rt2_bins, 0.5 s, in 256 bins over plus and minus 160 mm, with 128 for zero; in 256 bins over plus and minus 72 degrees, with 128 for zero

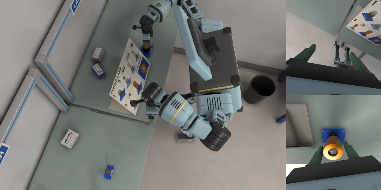R 409 -356 109, 0 1 -100, -2 -100 -1, 64. L 392 272 399, 0 0 -100, 0 -100 0, 110. Base. Camera 428 682 1521, 0 -40 -92, -100 0 0

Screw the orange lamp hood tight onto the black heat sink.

0 128 128 128 127 127 225 107 128 128 128 128 128 128 0 128 128 128
